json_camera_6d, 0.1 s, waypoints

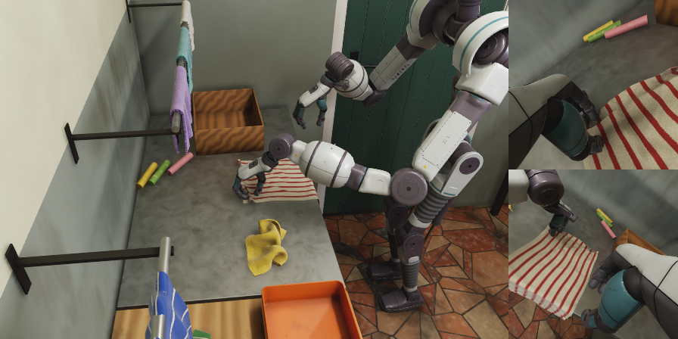R 231 -189 1779, 9 79 60, -99 13 -2, 41, tips 22 27 153, 30 88 154, 6 88 154. L -15 88 1696, 1 80 60, 100 -7 7, 28, tips 22 -35 153, 30 -84 154, 6 -83 154. Base. Camera 1913, -1 -80 -60
{"right": {"position": [0.231, -0.189, 1.779], "rotation": [0.096, 0.593, -0.800, -0.991, 0.130, -0.023], "gripper": 0.041, "thumb": [0.022, 0.027, 0.153], "index": [0.030, 0.088, 0.154], "middle": [0.006, 0.088, 0.154]}, "left": {"position": [-0.015, 0.088, 1.696], "rotation": [-0.098, -0.600, 0.794, 0.995, -0.068, 0.072], "gripper": 0.028, "thumb": [0.022, -0.035, 0.153], "index": [0.030, -0.084, 0.154], "middle": [0.006, -0.083, 0.154]}, "base": [0.000, 0.000, 0.000]}

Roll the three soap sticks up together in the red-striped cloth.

{"right": {"position": [0.229, -0.189, 1.778], "rotation": [0.089, 0.600, -0.795, -0.993, 0.117, -0.022], "gripper": 0.041, "thumb": [0.022, 0.027, 0.153], "index": [0.030, 0.089, 0.154], "middle": [0.006, 0.088, 0.154]}, "left": {"position": [-0.001, 0.095, 1.706], "rotation": [-0.099, -0.597, 0.796, 0.995, -0.073, 0.069], "gripper": 0.032, "thumb": [0.022, -0.032, 0.153], "index": [0.030, -0.085, 0.154], "middle": [0.006, -0.084, 0.155]}, "base": [0.012, 0.003, 0.000]}
